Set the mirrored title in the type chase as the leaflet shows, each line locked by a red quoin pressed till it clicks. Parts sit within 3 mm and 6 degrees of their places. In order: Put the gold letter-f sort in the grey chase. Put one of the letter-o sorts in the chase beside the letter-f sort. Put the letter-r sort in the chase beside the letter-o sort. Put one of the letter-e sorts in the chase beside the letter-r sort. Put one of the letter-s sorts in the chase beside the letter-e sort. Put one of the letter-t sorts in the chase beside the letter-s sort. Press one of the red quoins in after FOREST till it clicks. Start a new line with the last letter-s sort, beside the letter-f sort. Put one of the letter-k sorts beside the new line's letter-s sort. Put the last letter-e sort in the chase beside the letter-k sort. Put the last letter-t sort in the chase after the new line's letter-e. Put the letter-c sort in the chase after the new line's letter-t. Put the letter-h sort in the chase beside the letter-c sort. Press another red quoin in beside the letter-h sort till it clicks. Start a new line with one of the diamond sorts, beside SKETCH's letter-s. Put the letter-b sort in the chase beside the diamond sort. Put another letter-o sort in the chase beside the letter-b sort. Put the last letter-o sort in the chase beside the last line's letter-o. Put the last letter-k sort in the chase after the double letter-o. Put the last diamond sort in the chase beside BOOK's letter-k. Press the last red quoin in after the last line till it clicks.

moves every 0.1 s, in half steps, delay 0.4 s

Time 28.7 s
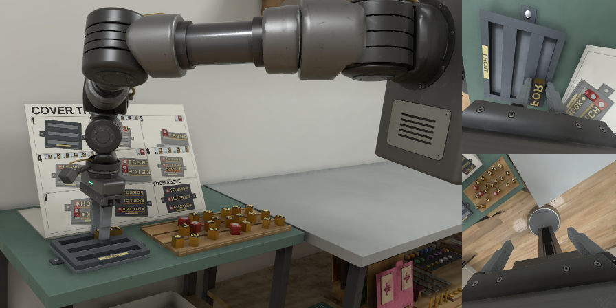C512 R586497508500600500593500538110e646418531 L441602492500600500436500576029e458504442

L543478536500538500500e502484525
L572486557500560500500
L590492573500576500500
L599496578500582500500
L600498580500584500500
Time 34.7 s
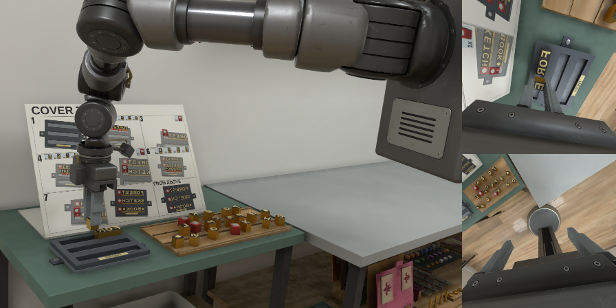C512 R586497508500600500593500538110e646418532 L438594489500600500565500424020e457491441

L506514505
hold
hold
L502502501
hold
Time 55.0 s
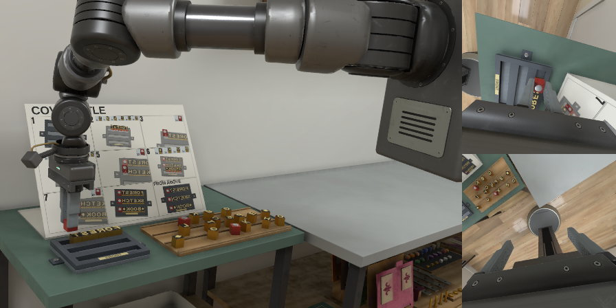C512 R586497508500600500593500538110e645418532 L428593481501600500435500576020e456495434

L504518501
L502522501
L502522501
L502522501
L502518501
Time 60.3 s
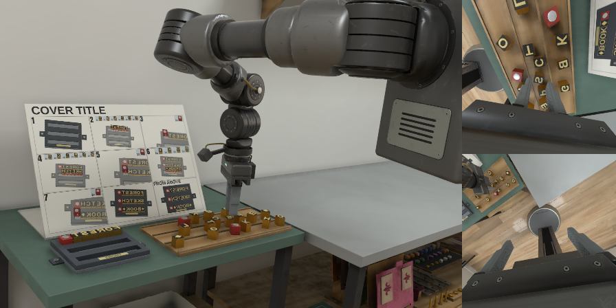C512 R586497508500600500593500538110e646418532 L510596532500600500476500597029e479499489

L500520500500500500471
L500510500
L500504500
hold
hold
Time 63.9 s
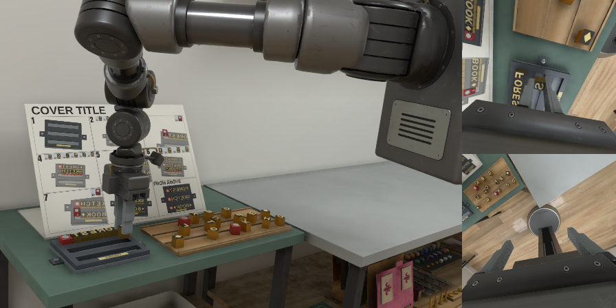C512 R586497508500600500593500538110e646418531 L454598489500600500565500424020e456492439

hold
hold
hold
L500502500500502500510
L500502500500502500509
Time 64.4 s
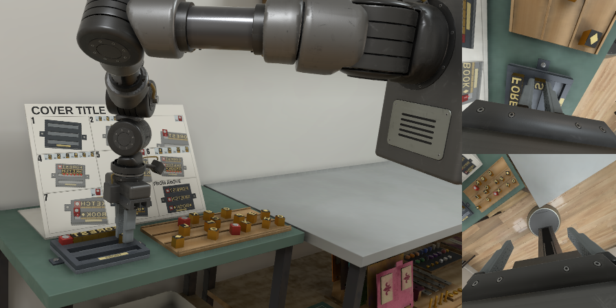C512 R586497508500600500593500538110e646418531 L455602490500600500565500424020e457495441

hold
hold
L500496500
L500480500
L502464501e497496485
L511462512
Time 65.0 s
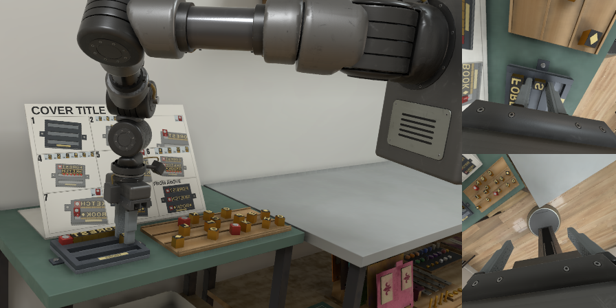C512 R586497508500600500593500538110e646418531 L455602490500600500564500423029e457495441

L524472528
L545482558500504500500
L563488584498506499500
L574494595498506499500
L579498599500506500500
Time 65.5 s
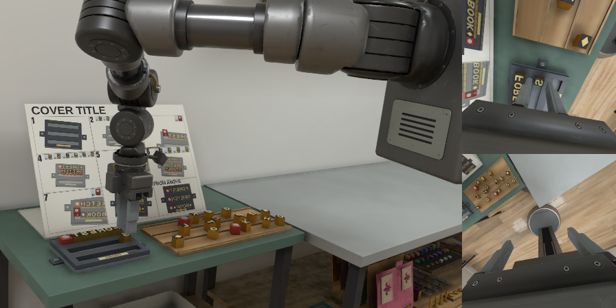C512 R586497508500600500593500538110e646418531 L456596491500600500564500423029e457494439

L575500594500506500500
L574500593500506500500
L569502586
L559504576502504501500
L543508554
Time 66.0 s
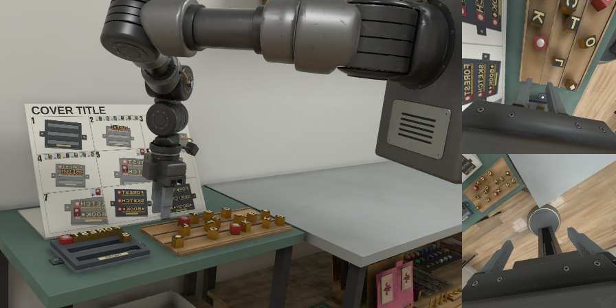C512 R586497509500600500593500538110e646418531 L472594513500600500561500420029e461494458

L526510532500502500500
L510508513
L502502504
L500500500
hold
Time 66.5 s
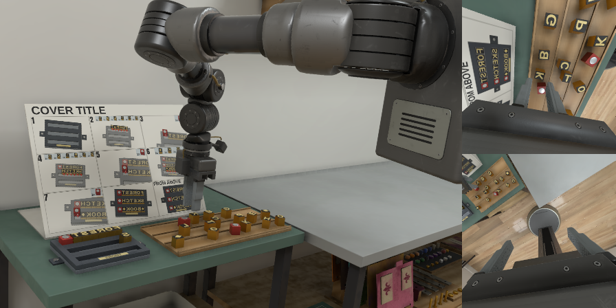C512 R586497509500600500593500538110e646418531 L486595530500600500558500419029e471496479

hold
L501516498
L501530498
L501532498
L500522500500500500471
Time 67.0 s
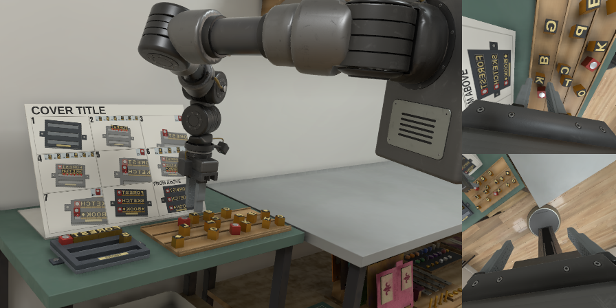C512 R586497508500600500593500538110e646418531 L487596532500600500558500418029e473497481

hold
hold
L501500498
L501498498e500490500
L500488500
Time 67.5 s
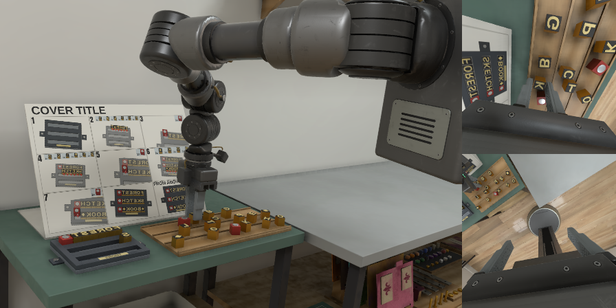C512 R586497508500600500593500538110e646418531 L487602532500600499558500418021e474501482

L500474500
L500462500
L500458497
L489464485
L474474468
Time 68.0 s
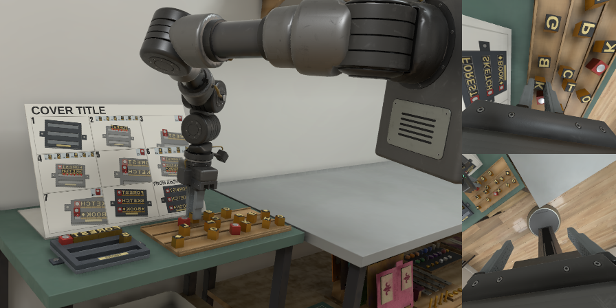C512 R586497508500600500593500538110e646418532 L487600532500600500558500418020e474499482

L447484438500498500500
L427490413500494500500
L415496396500494500500
L415496396500494500500
L417498397500494500500
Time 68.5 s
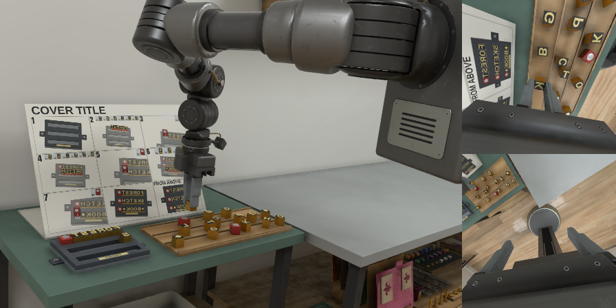C512 R586497509500600500593500538110e646418532 L484592528500600500558500418020e470494478

L418500398500494500500
L426504407500496500500
L434506419500496500500
L454512443
L471520463499498502500
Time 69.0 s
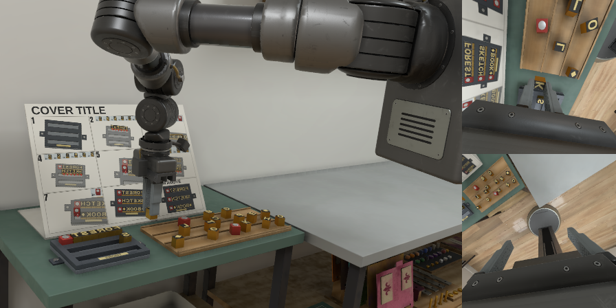C512 R586497508500600500593500538110e646418532 L464591502500600500562500422020e459492452

L487528484
L495532496
L500530503e501508514
L502524501e502502510
L503518503
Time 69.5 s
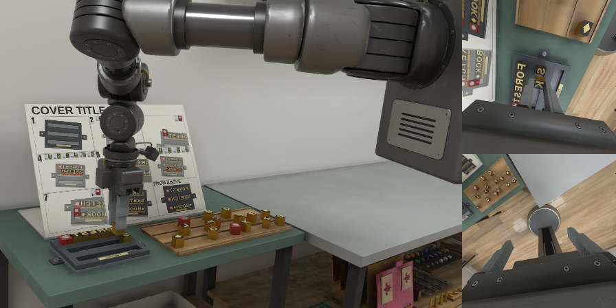C512 R586497508500600500593500538110e646418532 L451594486500600500564500423020e456494435

L505514504
L505508504
hold
hold
hold
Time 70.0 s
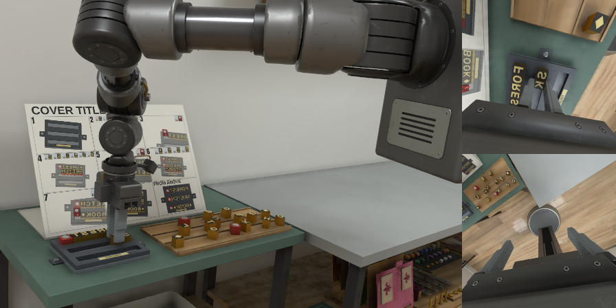C512 R586497508500600500593500538110e646418532 L451601487500600500564500423020e456496437

hold
L503506500501500498510
L503506500500500500509
hold
L500506500
L500490500
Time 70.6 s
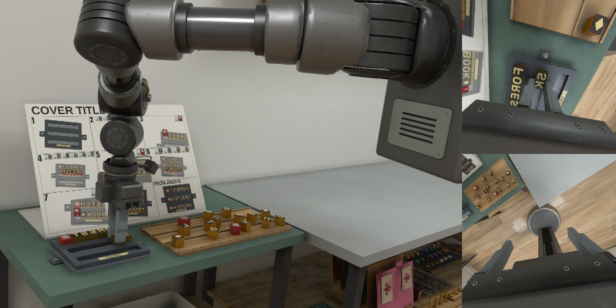C512 R586497508500600500593500538110e646418532 L451601487499600500564500423020e456496438

L500470500
L507460504500498500500
L520466514500496500500
L544478534500494500500
L572486560500490500500
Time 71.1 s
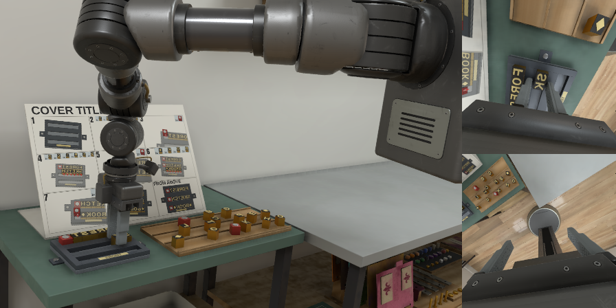C512 R586497508500600500593500538110e646418532 L452601487500600500564500423029e456496438

L593492572498486499500
L601496579498486499500
L601500576500486500500e524506590
L601500576500486500500e532502597
L598498573500486500500
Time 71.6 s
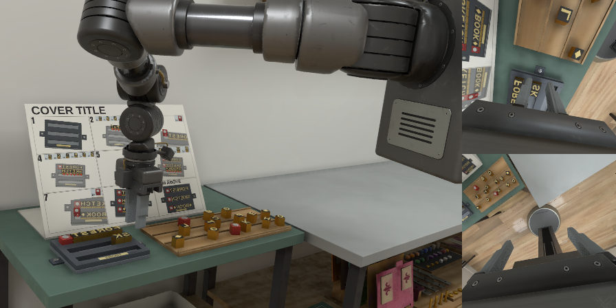C512 R586497508500600500593500538110e646418532 L462594495500600500568501427029e457494441

L598498576501486498500
L598502576501486498500
L599500578500486500500
L601500576500486500500
L601498576500484500500
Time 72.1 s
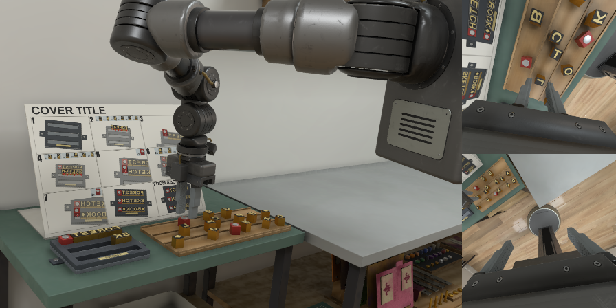C512 R586497508500600500593500538110e646418531 L487594515500600500577500436029e464495465

L595500574500486500500
L584502565500488500500e570506572
L566506549501490498500e558506556
L544510534
L523512519502496501500
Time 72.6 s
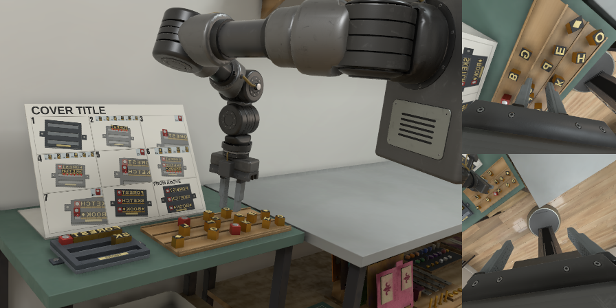C512 R586497508500600500593500538110e646418531 L512594534500600500585500447029e478498488

L509506508
hold
hold
L498514499
L500530497
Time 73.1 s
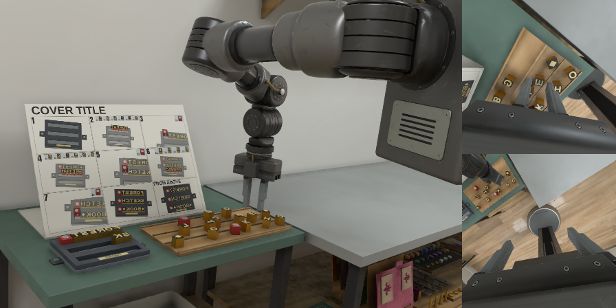C512 R586497508500600500593500538110e646418531 L524596544500600500588500453029e491500501

L500532497
L500522500500500500471
hold
hold
L501500498
L500498500
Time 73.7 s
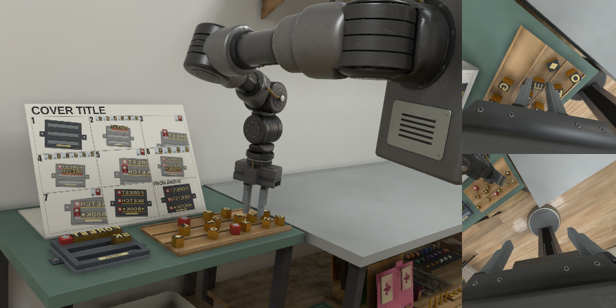C512 R586497508500600500593500538110e646418531 L524600544500600500588500453029e492503501

L500488500
L500474500
L500462500
L497458497500498500500
L486464488498486499500
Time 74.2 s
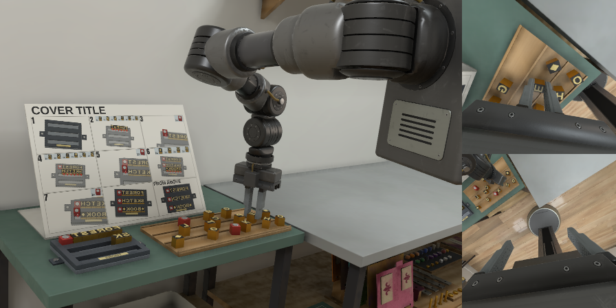C512 R586497508500600500593500538110e646418531 L524602544500600500588500453020e492504501

L469474474498468499500
L439484452500436500500
L411492431500410500500e425490425
L395496420500396500500e419484409
L394498417500392500500e424490403
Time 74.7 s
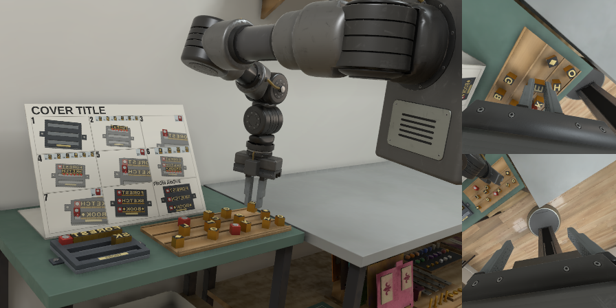C512 R586497508500600500593500538110e646418531 L523593543500600500590500456020e490499500

L397500417500392500500e431504396
L398498420500394500500e439504395
L396498419498394499500e448504394
L396500419500392500500e456502396
L396498419499392502500
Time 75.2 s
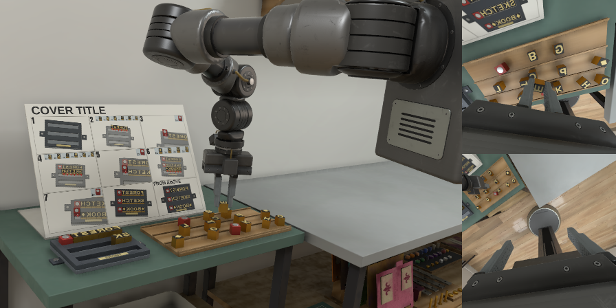C512 R586497508500600500593500538110e646418532 L502591527500600500596500528020e472497481

L396500419499392502500
L398500420500394500500
L399500421500396500500
L407502428500404500500
L420506436499416502500
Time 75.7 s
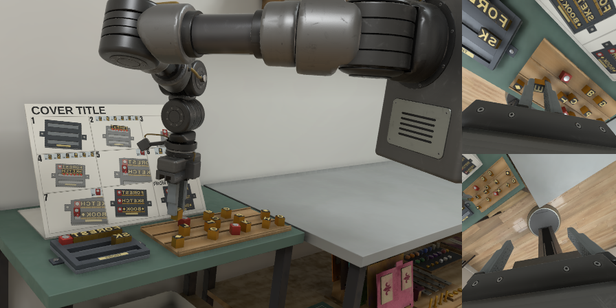C512 R586497508500600500593500538110e646418532 L476591506500600500534500594020e460498454

L442514454499438502500
L465520473500462500500
L483526489500482500500
L495530496
L500528500
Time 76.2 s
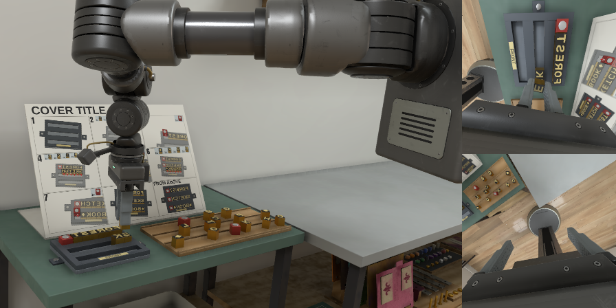C512 R586497508500600500593500538110e646418532 L452592487500600500450500587020e456498432

L502524501
L505520504
L506516505
hold
hold
